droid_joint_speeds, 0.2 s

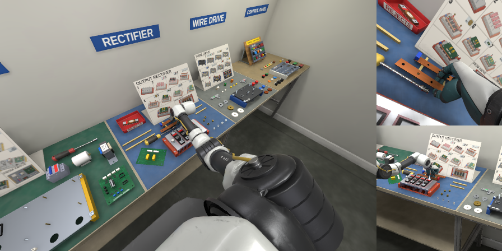R joints 32 19 58 24 -53 -13, 601 -403 18, 4 0 -100, 100 0 4, 18, tips 15 30 124, 24 63 125, 6 62 125, -10 40 64, -21 39 58. Torso joints 447. Base. Head -40 48. Camera 53 -55 699, 51 -43 -74, -64 -77 0

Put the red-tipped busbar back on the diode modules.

[0.00, 0.00, 0.02, 0.00, -0.02, 0.01, 0.97, 0.000, 0.012, -0.004, 0.000, -0.006, -0.003, -0.001, -0.005, -0.004, 0.000, 0.000, -0.008, 0.002, 0.003, -0.006, 0.000, 0.000, 0.000, 0.00, 0.00, 0.00]
